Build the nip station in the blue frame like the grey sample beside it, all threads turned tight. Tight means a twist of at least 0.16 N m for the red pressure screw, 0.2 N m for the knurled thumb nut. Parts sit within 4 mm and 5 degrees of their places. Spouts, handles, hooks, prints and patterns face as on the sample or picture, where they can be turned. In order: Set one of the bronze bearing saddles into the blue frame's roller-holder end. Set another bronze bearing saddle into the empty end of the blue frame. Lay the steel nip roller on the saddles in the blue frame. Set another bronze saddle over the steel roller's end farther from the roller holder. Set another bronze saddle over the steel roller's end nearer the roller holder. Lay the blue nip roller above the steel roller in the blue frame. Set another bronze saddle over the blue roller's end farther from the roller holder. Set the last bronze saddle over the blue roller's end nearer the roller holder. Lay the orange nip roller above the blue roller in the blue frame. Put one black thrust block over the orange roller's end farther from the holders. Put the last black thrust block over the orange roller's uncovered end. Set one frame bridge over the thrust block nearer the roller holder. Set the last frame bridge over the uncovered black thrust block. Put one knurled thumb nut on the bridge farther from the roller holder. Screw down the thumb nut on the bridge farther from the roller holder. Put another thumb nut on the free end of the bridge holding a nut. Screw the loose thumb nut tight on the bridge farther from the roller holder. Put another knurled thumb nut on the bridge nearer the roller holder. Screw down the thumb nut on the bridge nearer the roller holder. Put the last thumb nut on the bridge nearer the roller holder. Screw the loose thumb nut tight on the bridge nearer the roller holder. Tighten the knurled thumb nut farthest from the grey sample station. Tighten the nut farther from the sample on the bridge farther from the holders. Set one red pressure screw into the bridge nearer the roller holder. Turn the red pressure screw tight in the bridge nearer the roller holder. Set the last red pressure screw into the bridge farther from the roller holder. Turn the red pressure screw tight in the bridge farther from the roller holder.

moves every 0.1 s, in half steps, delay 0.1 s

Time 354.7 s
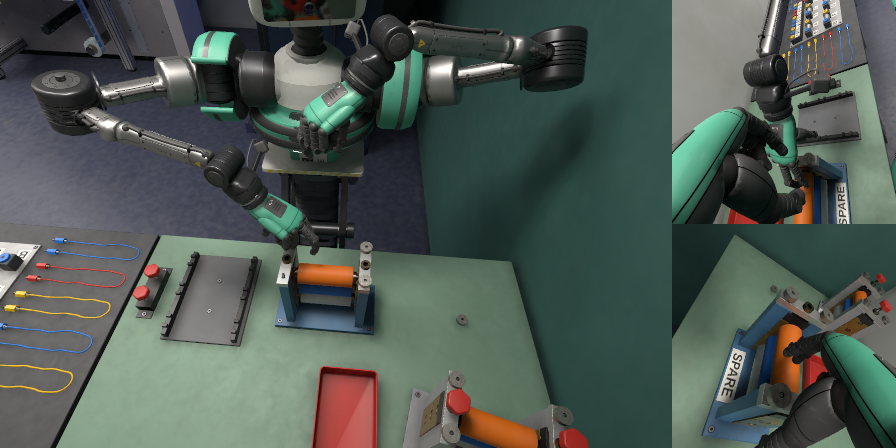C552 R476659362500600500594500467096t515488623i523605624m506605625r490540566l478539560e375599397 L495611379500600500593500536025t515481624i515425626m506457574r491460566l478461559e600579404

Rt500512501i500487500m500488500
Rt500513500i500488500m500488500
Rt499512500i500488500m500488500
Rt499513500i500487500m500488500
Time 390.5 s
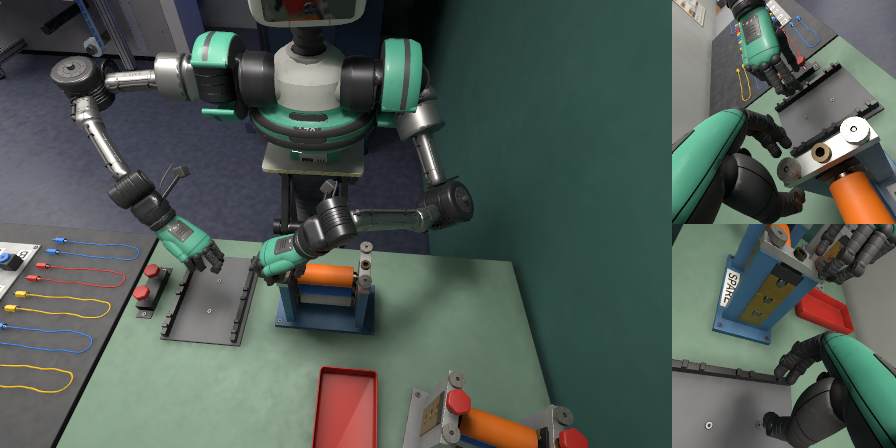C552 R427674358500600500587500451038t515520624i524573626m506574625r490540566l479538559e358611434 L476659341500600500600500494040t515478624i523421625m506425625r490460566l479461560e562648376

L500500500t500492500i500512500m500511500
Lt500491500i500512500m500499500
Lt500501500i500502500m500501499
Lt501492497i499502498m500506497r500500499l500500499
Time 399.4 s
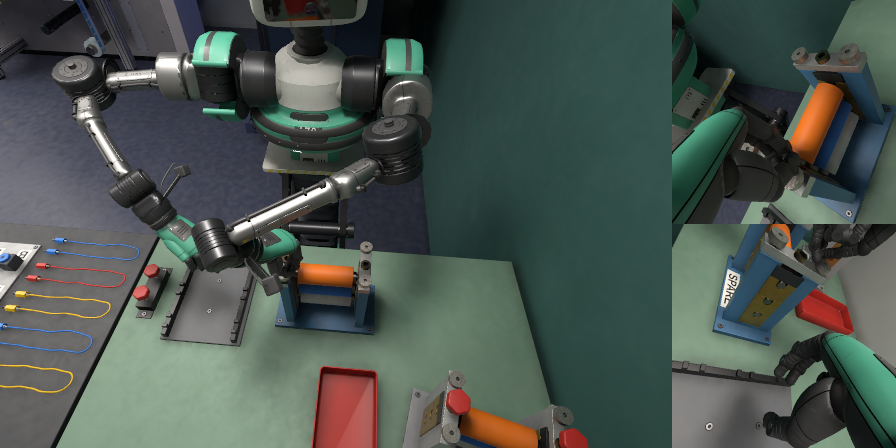C552 R428674358500600500587500451038t515520624i524573626m506574625r490540566l479538559e358611434 L477659341500600501435501424000t528447617i523441625m506442625r490457556l478458551e525600365

L491478495t491516506i500498500m500498499r500503503e492482503
L492476493t490526506i500490500m500490499r500504506l501503505e492474506
L495488496t490526504i501488500m500488499r500502506l501502505
Lt495517502i500490501m500489501
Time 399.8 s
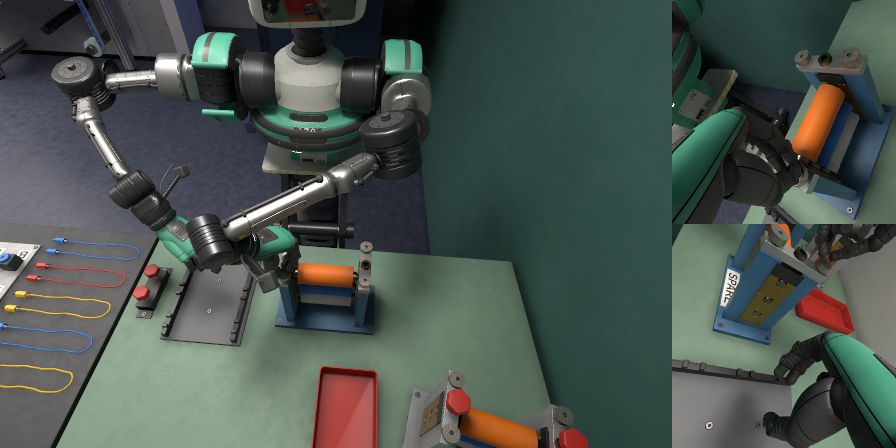C552 R427674358500600500587500451038t515520624i524573626m506574625r490540566l479538559e358611434 L475656340500600501435500424007t520461623i523439625m506439624r490460559l478459552e524597366

Lr500500502l500500502
Li500498500r500500502l500500502
Lr500500502
Lr500500502l500500502
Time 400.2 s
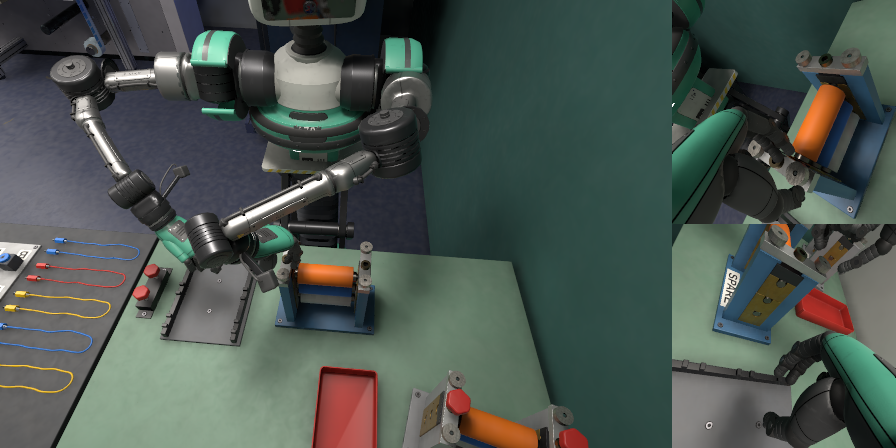C552 R427674358500600500587500451038t515520624i524573626m506574625r490540566l479538559e358610434 L475655340500600500435500424034t515478625i524429626m506429625r490460563l478460557e524596366

L498500499r500500502
hold
Ll501500501
hold
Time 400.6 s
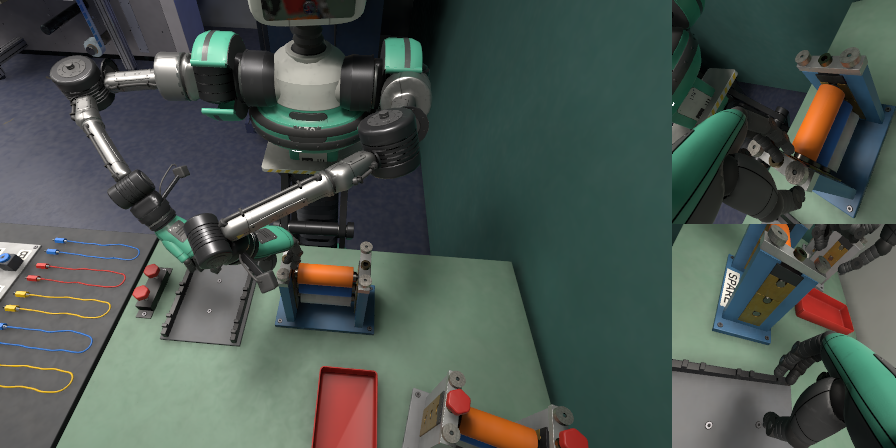C552 R427674358500600500587500451038t515520624i524573626m506574625r490540566l479538559e358610434 L475655340500600500435500424034t515478625i524429625m506429625r490460566l479460559e524597366

Ll500501501
hold
L500498500
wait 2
L500502500
L500514500
L500526500500498500500e505526494
L500520500500482500500e511530494
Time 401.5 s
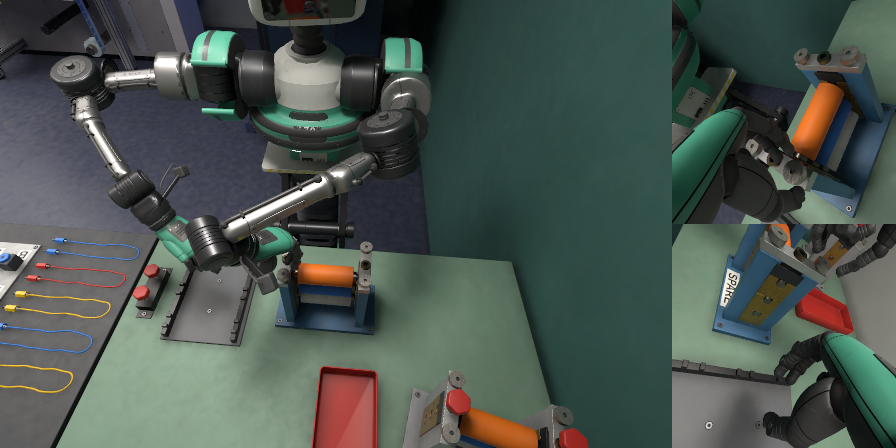C552 R427674358500600500587500451038t515520624i524573626m506574625r490540566l479538559e358610434 L475657339500600500435500424034t515478625i524429625m506429625r490460566l478461560e524597366

L503506500500460500500e519530490
L504500498500438500500
L503500500500426500500
L502498501500432500500e542506491
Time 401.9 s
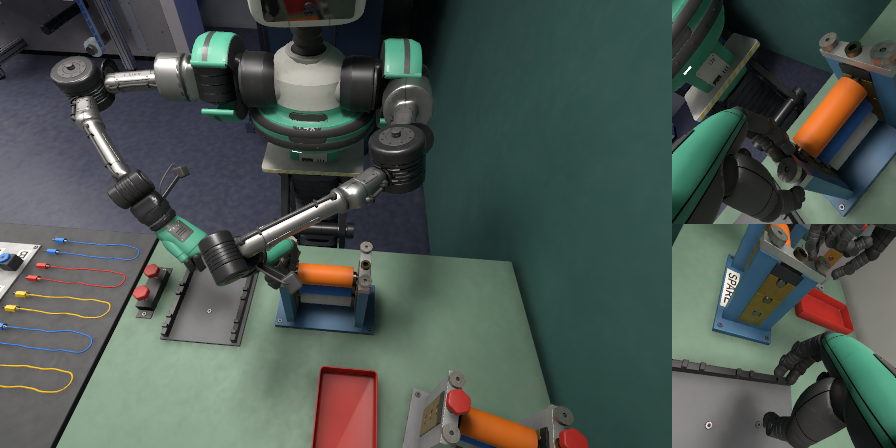C552 R427674358500600500587500451038t515520624i524573626m506574625r490540566l479538559e358611434 L475659339500600500465500406034t515478625i524429625m506429625r490460566l478461560e528604364

L502498501502448501500
L502498501502472501500
hold
hold
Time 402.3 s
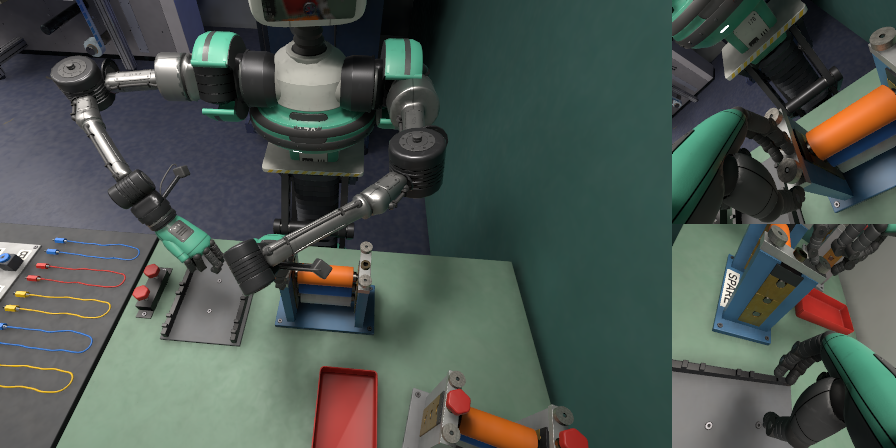C552 R427674358500600500587500451038t515520624i524573626m506574625r490540566l479538559e358611434 L476659340500600500496500400034t515478625i524429625m506429625r490460566l478461560e536605363

L500502500t500496500i500503500m500503500
Lt500490500i500508500m500508500
Lt500487500i500512500m500512500
Lt500491500
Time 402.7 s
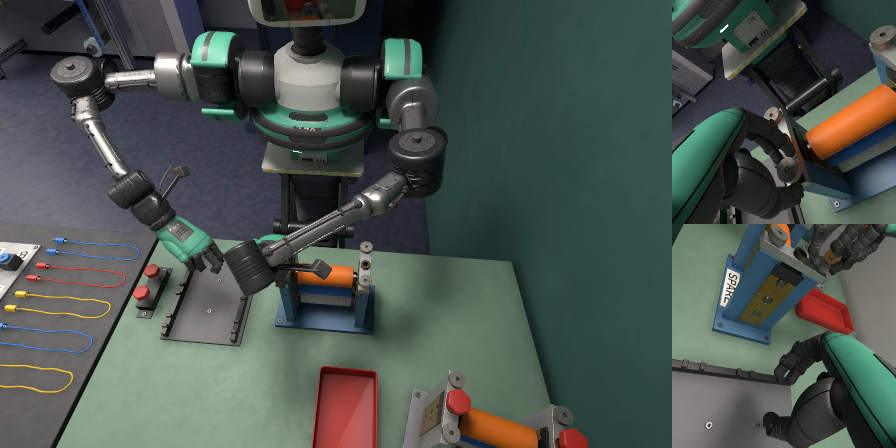C552 R427674358500600500587500451038t515520624i524573626m506574625r490540566l479538559e358611434 L476659340499600500496500400023t515472625i524434625m506433626r490460566l478461560e536605363

Lt500492497i499503499m500503498r500500499l501500499
Lt502479491i498508496m500508494r500500497l501500497
Lt504467485i497513494m499513492
L500500500i497514494r500500497l501500497
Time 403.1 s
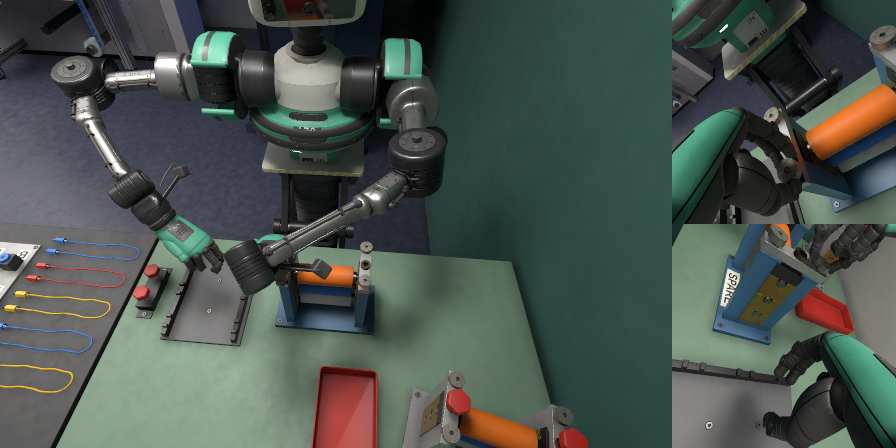C552 R427674358500600500587500451038t515520624i524573626m506574625r490540566l479538559e358611434 L476659340499600500496500400019t516469624i524436625m506435625r490460564l479461558e536605363

Lt502476491i498513496m500513495r500500497l501499497
Lt501479493i498512497m501512496r500500497
L499498502500506500500r500500497l500500498
L500498500500514500500t501478492r500500497l500500498
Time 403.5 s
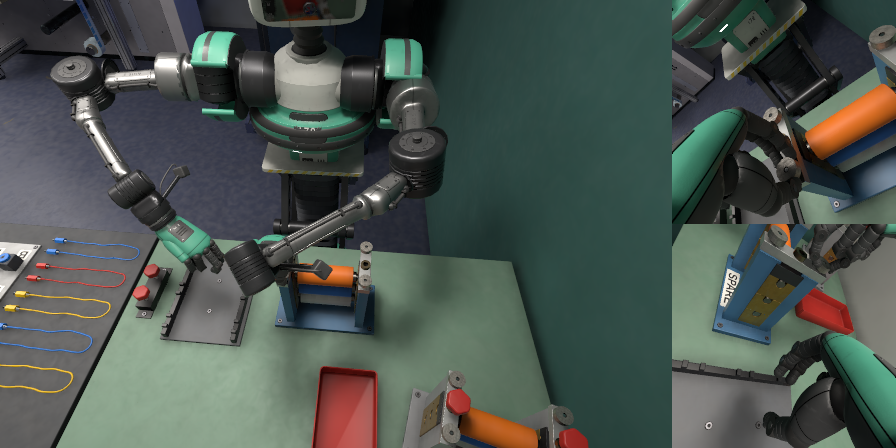C552 R427674358500600500587500451038t515520624i524573626m506574625r490540566l479538559e358611434 L476659340499600500495500400018t516469624i524436625m506435625r490460561l479460555e536605363

L500500500500522500500t501474490i498513496m499513495l500500498
L500500500500530500500t502471488i498515495m499514494r500499498l500499498e478494504
L500500500498532499500t502468486i498517494m499515493
L500498500498532499500l500499499
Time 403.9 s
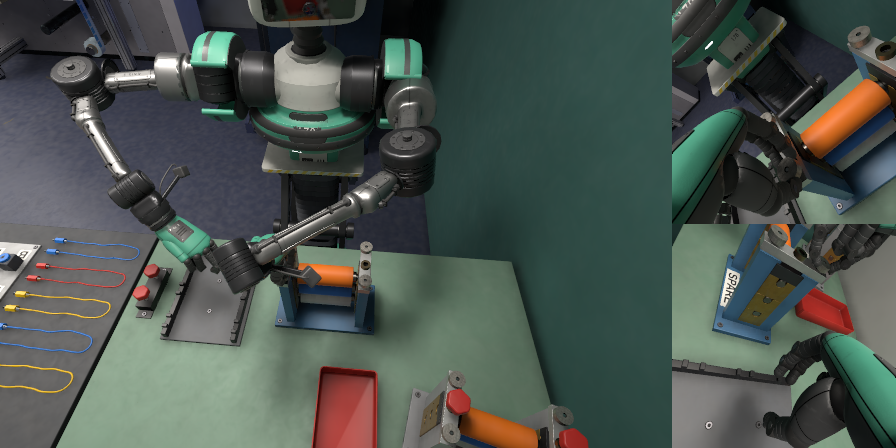C552 R427674358500600500587500451038t515520624i524573626m506574625r490540566l479538559e358611434 L475659339499600501477500403017t517468624i524436625m505436625r491460558l479460552e532605363

L502498501500532500500r499499499l500499499
L502498501500532500500t499470487
L503498500500532500500e485490505
L503498500500530500500t496471487r500498499l500499499
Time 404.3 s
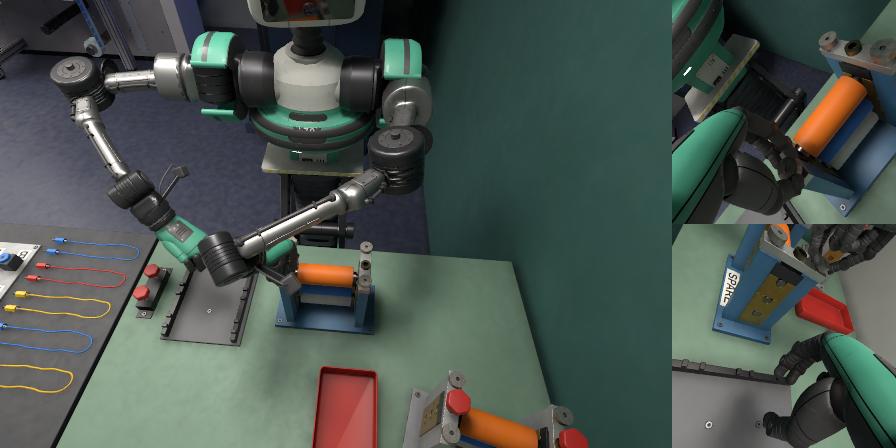C552 R427674358500600500587500451038t515520624i524573626m506574625r490540566l479538559e358611434 L475660339500600501455500411015t520467624i525437625m504438624r490459557l478459551e528604364

L503498500498524499500
L504498498498516499500t493471487e496488505
L504498498500512500500
L504498498500512500500
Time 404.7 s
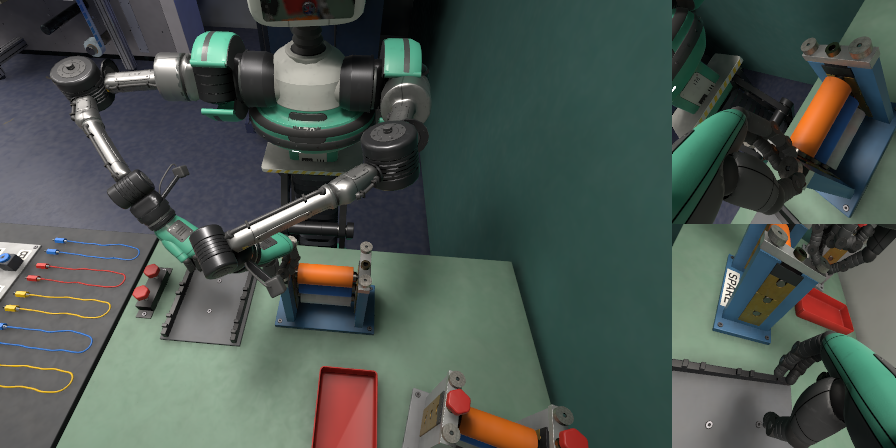C552 R427674358500600500587500451038t515520624i524573626m506574625r490540566l479538559e358611434 L475660340500600500442500419014t522467624i525436625m504439624r490457556l478458551e525602365

L503500500500498500500t491472487i496517493m502512494
hold
Lt490471487m501511495
hold
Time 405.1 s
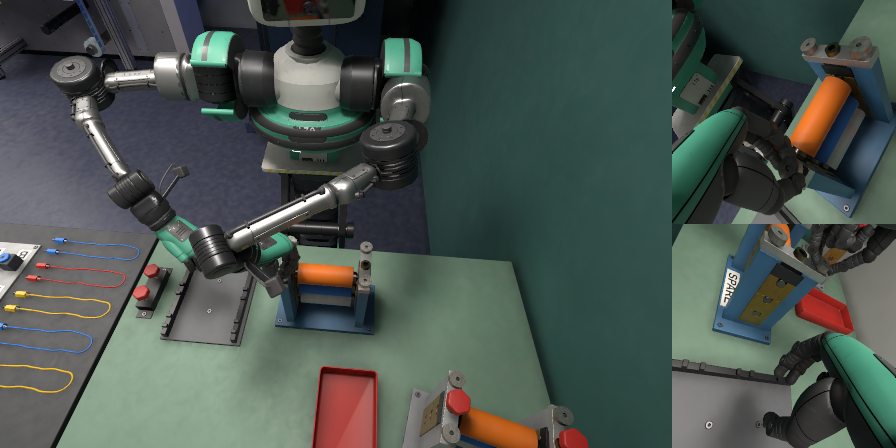C552 R427674358500600500587500451038t515520624i524573626m506574625r490540566l479538559e358611434 L475660340500600501442500418015t521467624i523436625m504439624r490457556l478458551e525602365

Lt489471487m501511495
L503500500500504500500
L503500500500512500500e493488502
L503500500500522500500t489471487
hold
L503500500500508500500
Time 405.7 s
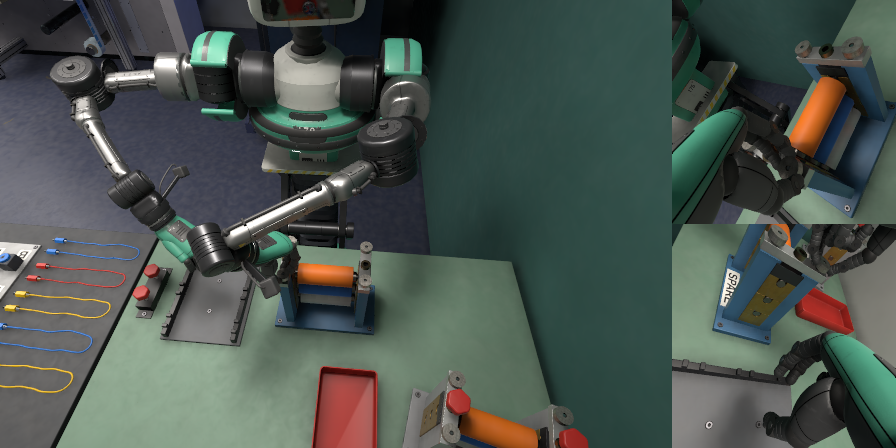C552 R427674358500600500587500451038t515520624i524573626m506574625r490540566l479538559e358611434 L475660340500600501436501423015t520467624i523435625m504439624r490457556l478458551e524601365

Lt488471486
hold
Rt500498500i500502500m500502500 Lt495478491i499514495m501508496
R502494501500494500500 Lt497492498i500505499m501503499
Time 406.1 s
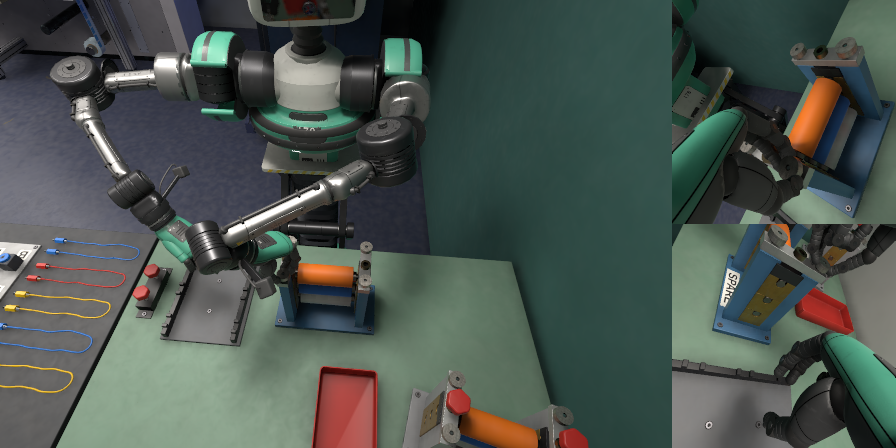C552 R427674358500600500587500451038t515520624i524573626m506574625r490540566l479538559e358611434 L474660340500600501434501425016t518467624i523435625m505438624r490457556l478458551e523601366

R503488500500488500500 Lt501500500i500499500m500499500
R503482500500482500500 L504498498t500501500i499498500
R503480500500476500500 L504496498t499501500i499498500m500498500
R506474500500470500500 L504492498t499502500i499498500m500497500
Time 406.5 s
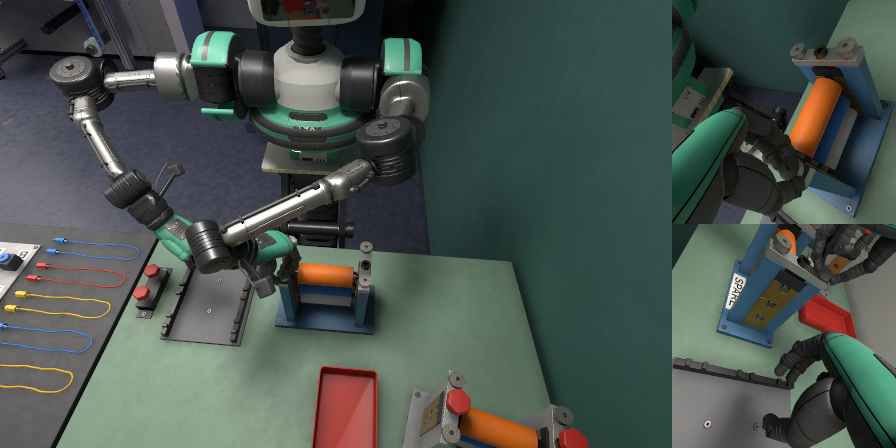C552 R427672358500600500591499458042t515518624i524575626m506575625r490540566l479538559e358610433 L474659340500600501433501425019t520469624i524433625m504438624r490457556l478458551e523601366

R507470498500464500500 L504486498499498502500t498507500i500495500m500494500r500501501l500501501e502482501
R508470499502462501500 L501476498500494500500t497511500i500493500m501490500r500503503e498474506
R510470501502464501500 L503470497498490499500t497508500i500495500m502492500r500502506l501502505e495470506
R511474502501464498500 L505478494500480497500i500499500m502496500l501501504e497484503
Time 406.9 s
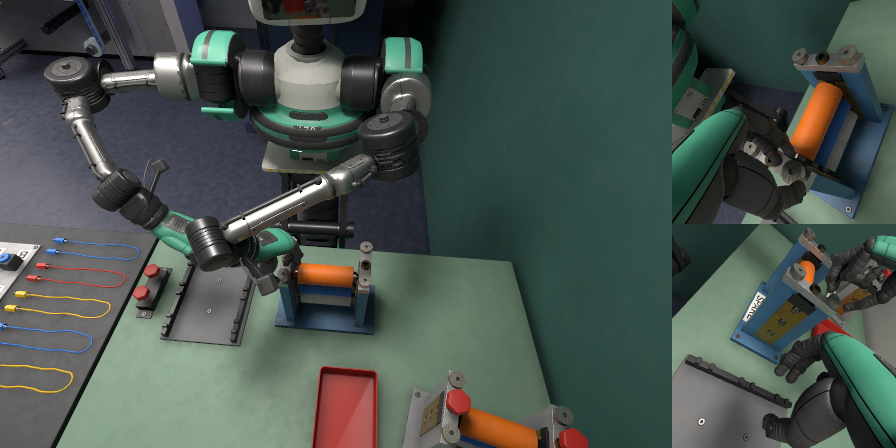C552 R428666357500600499599500483042t515518624i524575626m506575625r490540566l479538559e359608427 L475656339500600501435500424032t518476625i524428625m504431625r490459557l478459551e523597366

R513470500501462498500 L506482490501468496500r500500503l501501506e497490503
R517474502500462500500 L510490488502464494500t499500500r500500502l500501504e496496502
R521476503502462501500 L512494486502462494500r500500502l500501504e503504500
R526476501502462501500 L512492486501462496500r500500502l500500502e507506495
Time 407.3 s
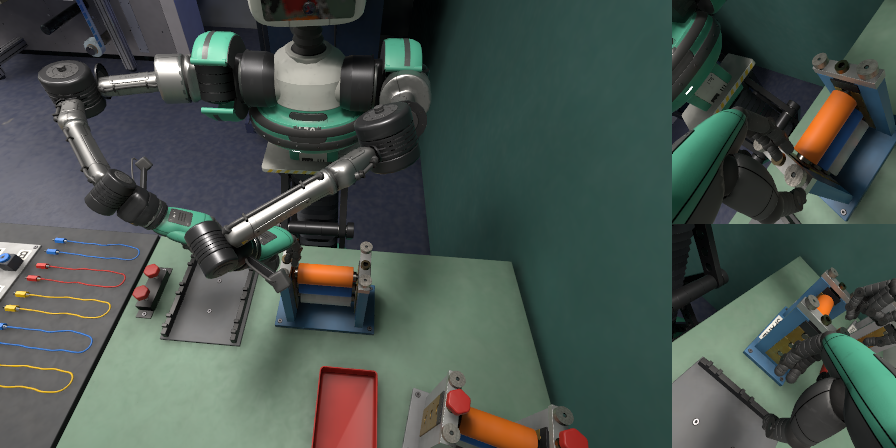C552 R431660358500600500599500511042t515518624i524575626m506576625r490540566l479538559e362606420 L477653338503600501452503412038t516480624i524427625m506426625r490460562l479461558e523595367

R530478502500464500500 L510492488501462496500r500500502e507504495
R534480503500464500500 L510494488504462495500r500500502
R540482503500462500500 L510492488504462495500
R550484503500462500500e533482447 L512494486504464495500
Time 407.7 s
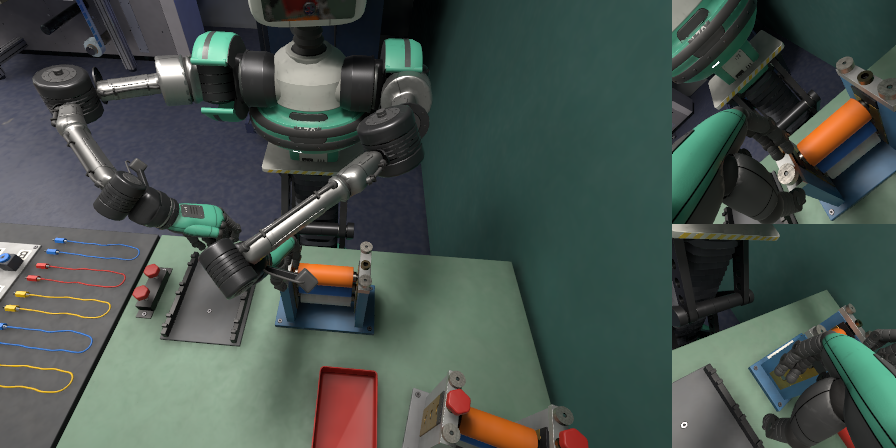C552 R437655358500600500592500538042t515518624i524575626m506575625r490540566l479538559e366603410 L479651335506600505479506402038t515480625i524427625m506426625r490460565l478461560e524596366

R559488506500464500500e538482443 L512494486503464497500e521518491
R569492506500464500500e548484438 L512494486503462497500
R580498508501464498500 L512494486505462497500
R587500509500462500500 L512494486505462497500
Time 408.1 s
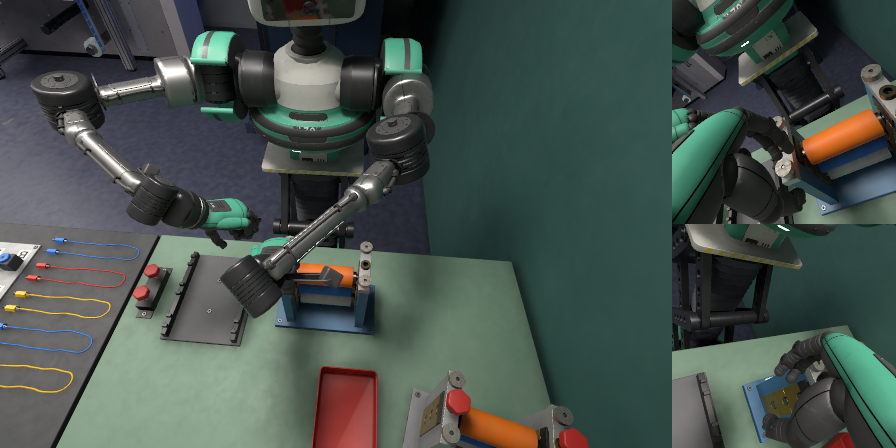C552 R448653359500600500580500560042t515518624i524575626m506575625r490540566l479538559e374600397 L481650332507599508504508400038t515480625i524427625m506426625r490460566l478461560e528599365

R588500508500462500500 L512494486504462498500
R581500507500466500500e572492444 L512494486504464498500
R570500508500472500500 L512494486505464497500
R550500506500480500500e532498478 L512494486505462497500e538512496
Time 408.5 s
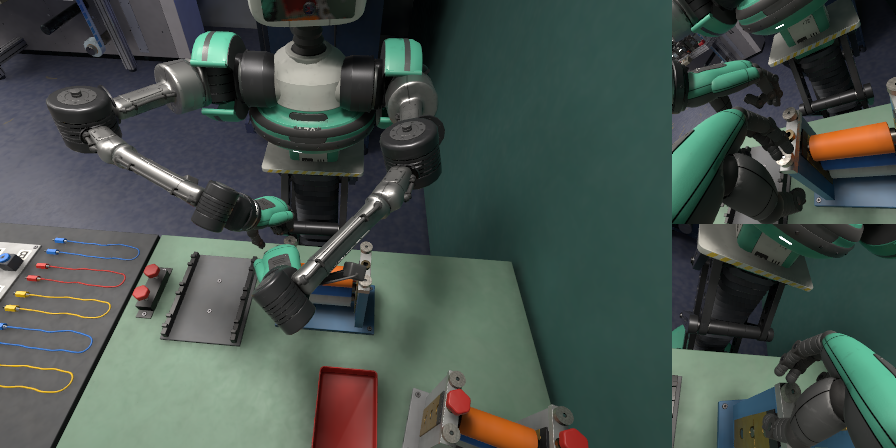C552 R468653361500600500557500582042t515518624i524575626m506576625r490540566l479538559e390599383 L484649329506599515535512407038t515480625i524427625m506426625r490460566l478461560e534600364

R529502504500488500500e528502482 L512494486506462500500e545516497
R513502500500494500500e512498495 L512494486506462500500e545510500
Re503498500 L510492488506464500500e544508501
L512496489506464500500e548516502
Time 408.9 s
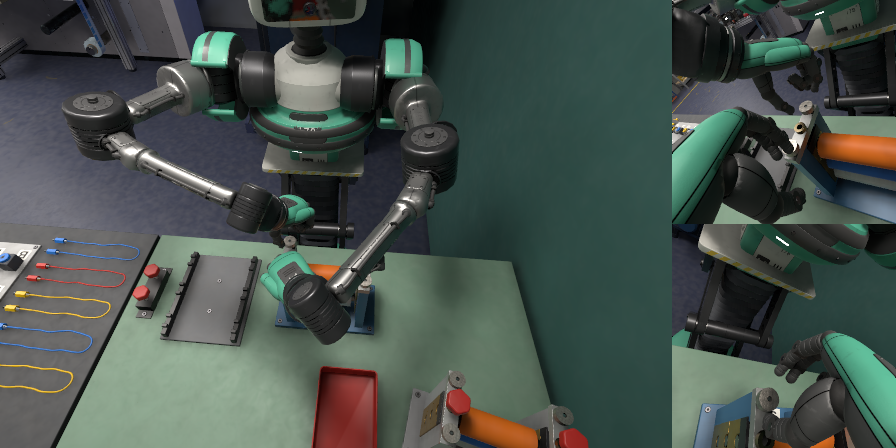C552 R476653361499600500548500588042t515518624i524575626m506576625r490540566l479538559e397598379 L486647326502598520561515422038t515480625i524427625m506426625r490460566l478461560e542602363

L513494488504462501500
L513492485504462501500
L513494485506462502500
L513494488506462502500e552512510
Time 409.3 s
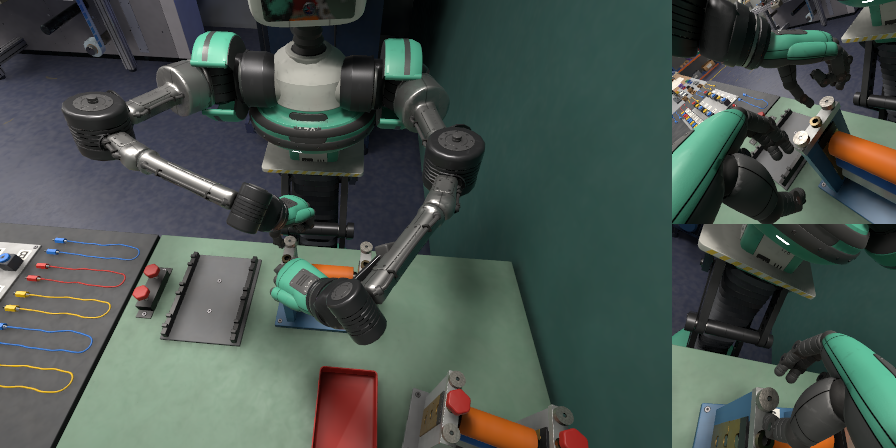C552 R476653361500600500548500588042t515518624i524575626m506576625r490540566l479538559e397598379 L489646324496597524580517442038t515480625i524427625m506426625r490460566l478461560e552605364

L513494488506462502500e550516509
L513494488504462501500e549506511
L515498489506464502500e551500518
R500496500 L513490488505464504500e550498519
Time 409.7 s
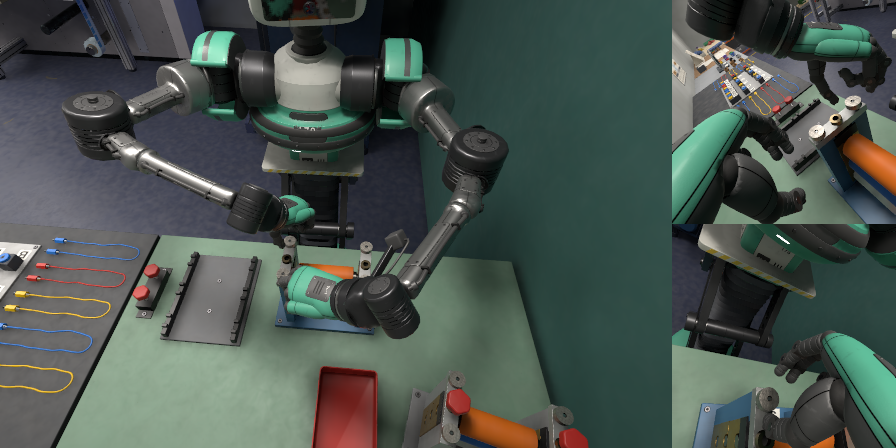C552 R476653362500600500548500588042t515518624i524575626m506576625r490540566l479538559e397599379 L491645321488596526593520468038t515480625i524427625m506426625r490460566l478461560e563607366

L513492488503462503500e550498522
L515498489505462504500e548504521
L513494488503462505500e545498521
L513498488505462504500
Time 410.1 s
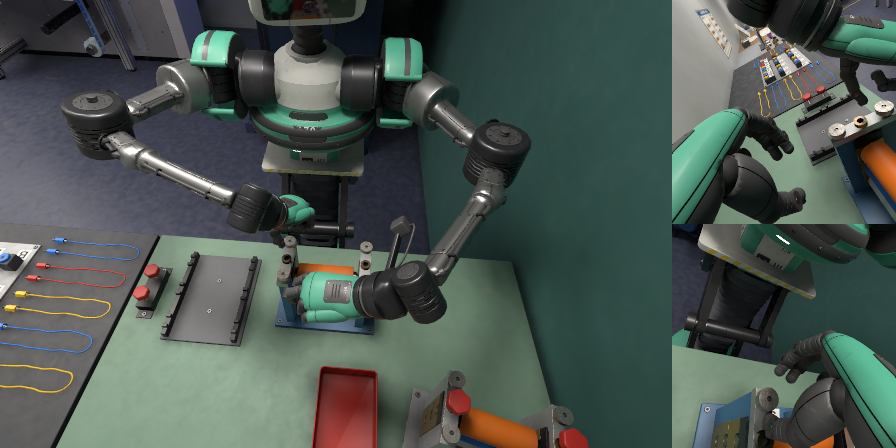C552 R476653361500600500548500588042t515518624i524575626m506576625r490540566l479538559e397598379 L494643318478595524597523496038t515480625i524427625m506426625r490460566l478461560e574606370

L513490488503462505500
L513494491502462504500
L513494491502464504500
L511494491502468504500
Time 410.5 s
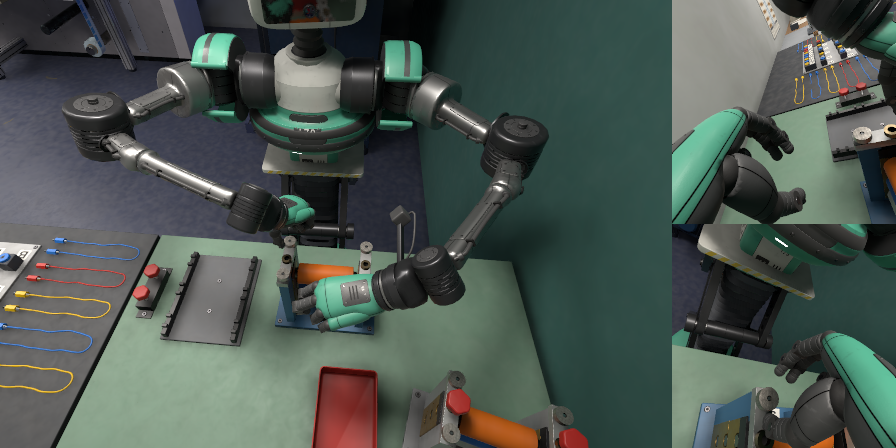C552 R476653361500600500548500588042t515518624i524575626m506576625r490540566l479538559e397599379 L496643315469593519593526525038t515480625i524427625m506426625r490460566l478461560e583606376

L509496492502472504500
L508498494502476504500e520490517
L508498494500480503500e515488513
L507496495499482502500e514490515
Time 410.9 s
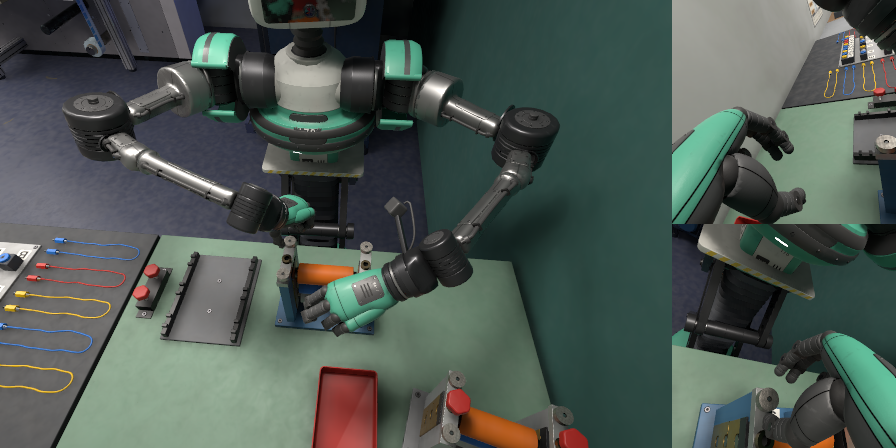C552 R476653362500600500548500588042t515518624i524575626m506576625r490540566l479538559e397599379 L498642313462592513585528545038t515480625i524427625m506426625r490460566l478461560e589605381

L505500497500484503500e514496512
L503494497500490503500
L500500500500496500500
L500500500
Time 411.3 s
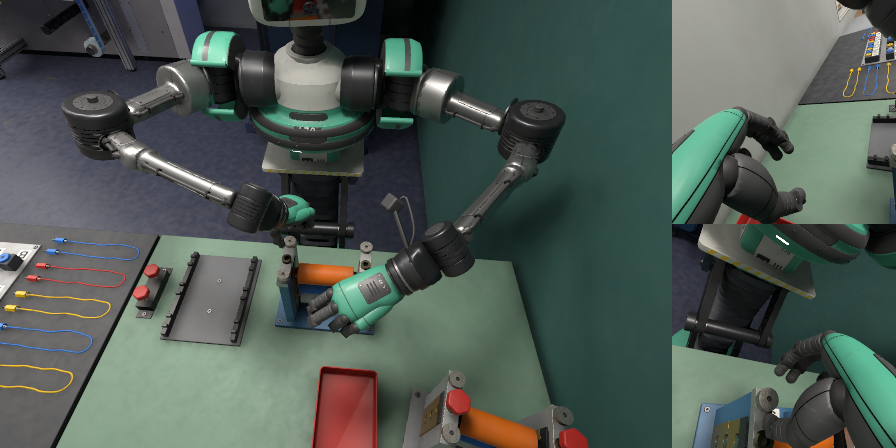C552 R476653362500600500548500588042t515518624i524575626m506576625r490540566l479538559e397598379 L499641312460591508579530554038t515480625i524427625m506426625r490460566l478461560e592603383

hold
hold
R499504502
R499508502
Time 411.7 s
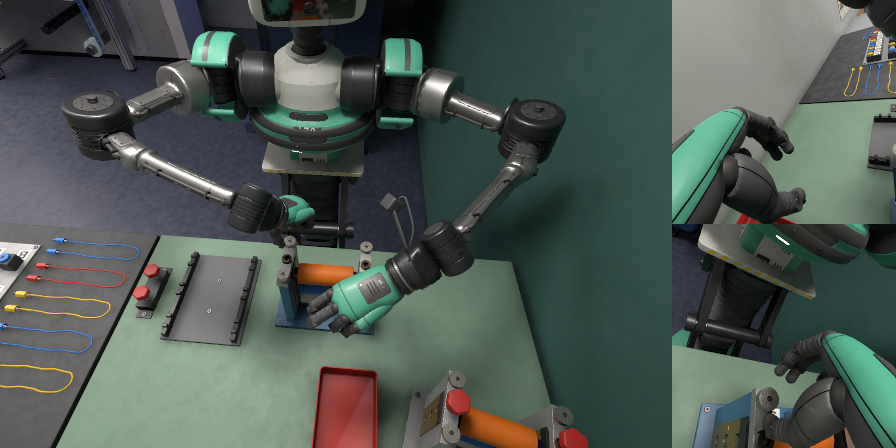C552 R476653362500600500548500588042t515518624i524575626m506576625r490540566l479538559e397598379 L499641312460591508578530555038t515480625i524427625m506426625r490460566l478461560e592603383

R500512500
R500512500
R500510500
R500510500
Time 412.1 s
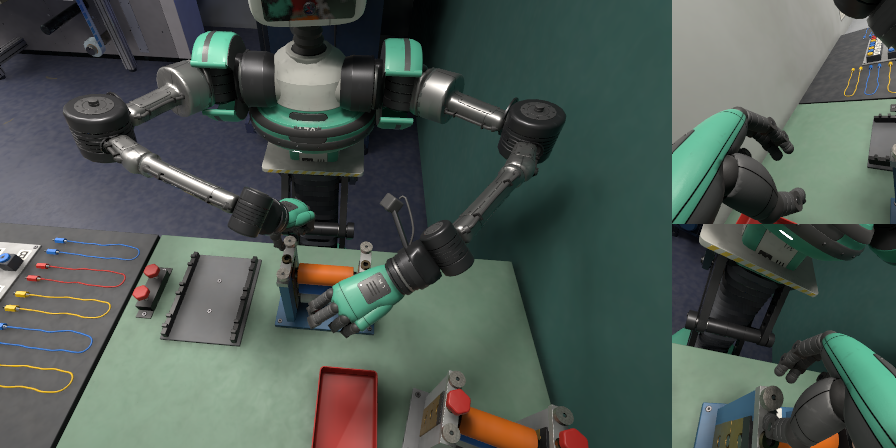C552 R476656362500600500548500588042t515518624i524575626m506576625r490540566l479538559e397600379 L499641312460591508578530554038t515480625i524427625m506426625r490460566l478461560e592603383

R500510500
R500510500
R500508500
hold
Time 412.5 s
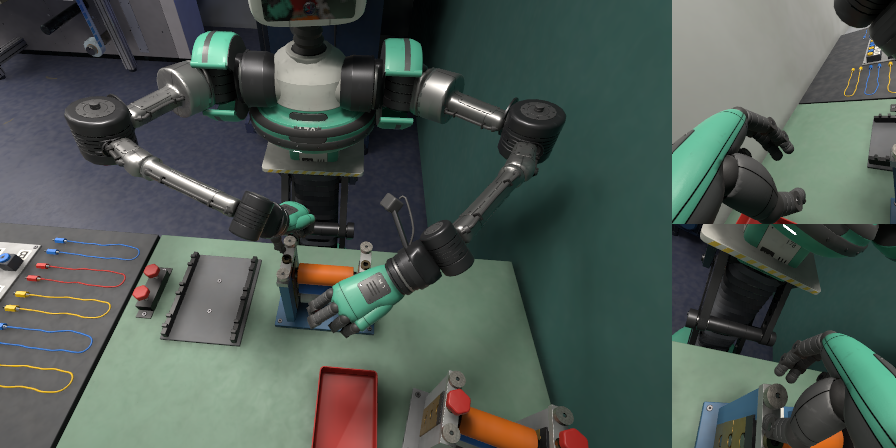C552 R476658361500600500548500588042t515518624i524575626m506576625r490540566l479538559e397601378 L499641312460591508578530554038t515480625i524427625m506426625r490460566l478461560e592603383

hold
Ri500498500
R499504502t500506500i500493500m500494500
R498508499t500512500i500487500m500488500
Ri500487500m500488500
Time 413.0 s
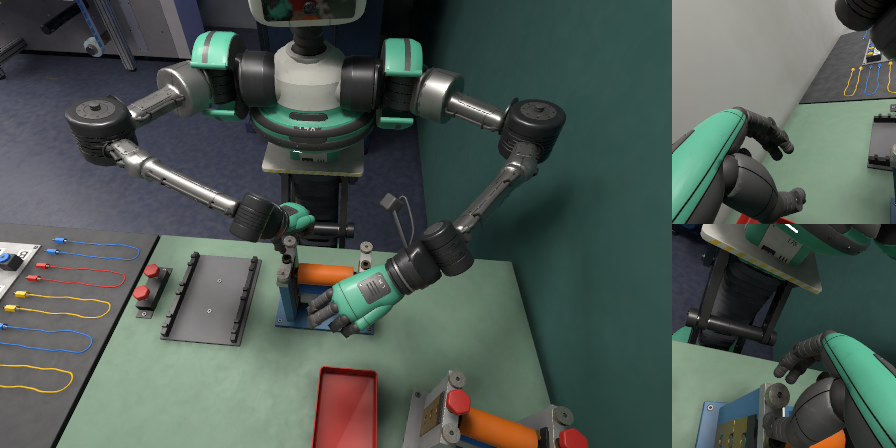C552 R476659362500600500548500588035t515521624i524571626m506572625r490540566l479538559e397601378 L499641312460591508578530554038t515480625i524427625m506426625r490460566l478461560e592603383

Rt500510500i500490500m500488500
Rt500507500i499497499m500499500
R498500499t501510497i498492497m500496497r500500499l500501499
Rt503523491i497487494m500490494r500500497l501501498
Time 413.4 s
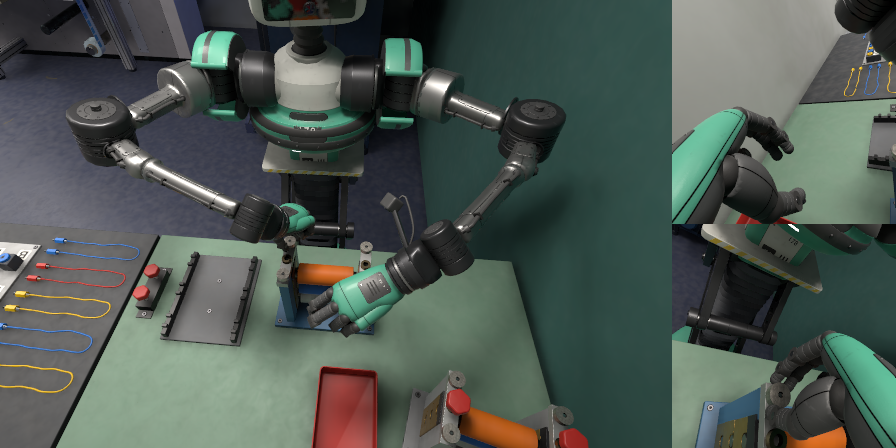C552 R476659361500600500548500588020t515529625i524563626m506564626r490540566l479538559e397602378 L499641312460591508578530554038t515480625i524427625m506426625r490460566l478461560e592603383

Rt503526489i497484494m499487494l501500497
Rt503526489i497482494m499485494r500500497l501500497
Rr500500497
Rt504525490r500500497l500500498
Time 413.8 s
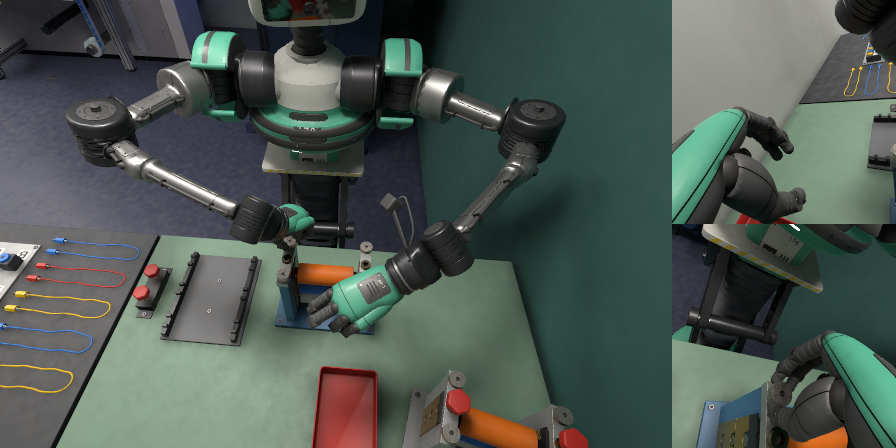C552 R475660361500600500548500588017t514531624i524562626m505563625r490540563l479539556e397602378 L499641312460591508578530554038t515480625i524427625m506426625r490460566l478461560e592603383

Rt503523492i498485495m500488496r500500497l500500498
R500498500500506500500t503521493i498486495m500489496r500500497l500501498
R500498500500514500500l500501498
R498500499498524499500t503522492r500501498l500501498e481494510
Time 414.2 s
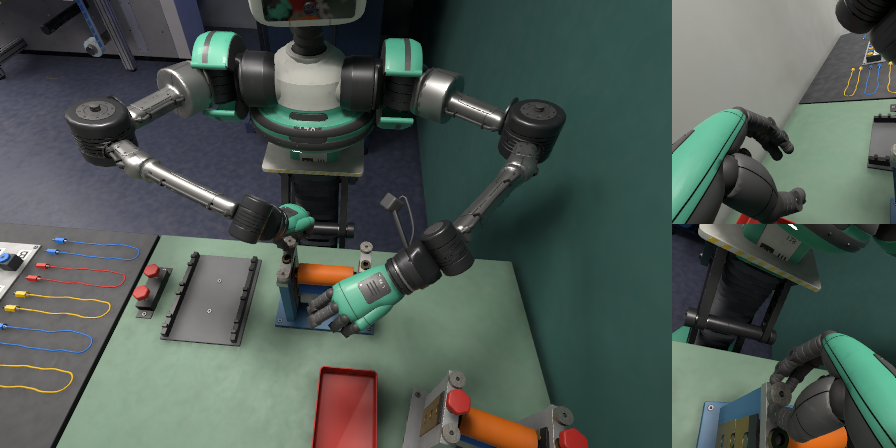C552 R476659361500600500551500586017t514530624i525561626m505563625r490540559l479540553e397602378 L499641312460591508578530554038t515480625i524427625m506426625r490460566l478461560e592603383

R498500499498530499500
R500498500500532500500t505525491i496485495m500488495r500501498l500501499
R501500498500532500500t507528489i496484494m500486494r499501499l500501499
R501500498500532500500t509531487i495482493m500484492r499501499
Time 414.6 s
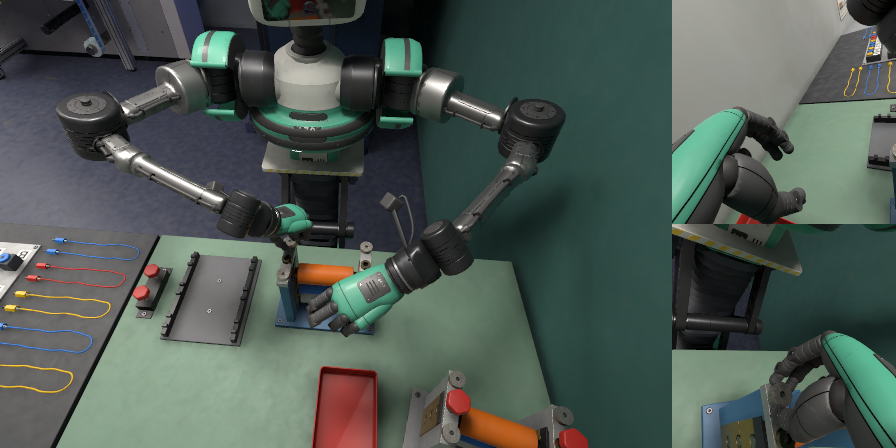C552 R475659362500600500568500573016t511531623i525561626m505563625r491541557l478541552e392601381 L499641312460591508578530554038t515480625i524427625m506426625r490460566l478461560e592603383

R500500497500530500500r499501499e477492517
R501500496497524500500t512531487r500502499
R501498496497516500500
R501498496500512500500
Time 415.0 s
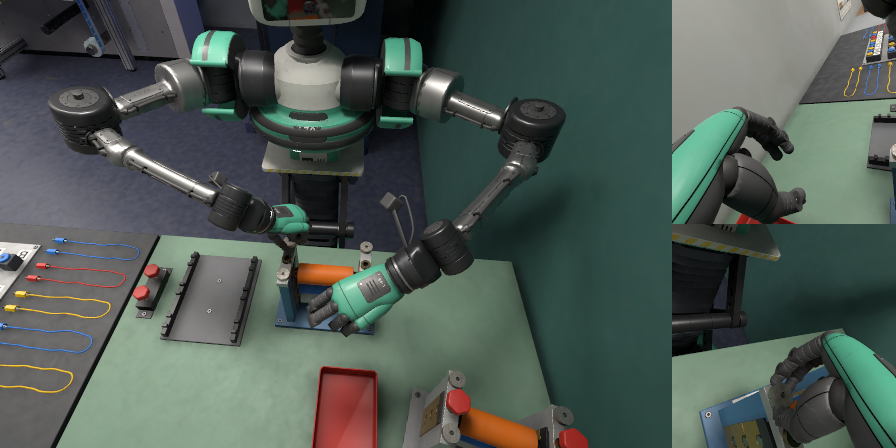C552 R475659362500600500581500559016t508531623i524561626m506563625r490542556l478541551e388600384 L499641312460591508578530554038t515480625i524427625m506426625r490460566l478461560e592603383

R501500496500512500500t515532487
R500500497500498500500
Rt517532486
hold
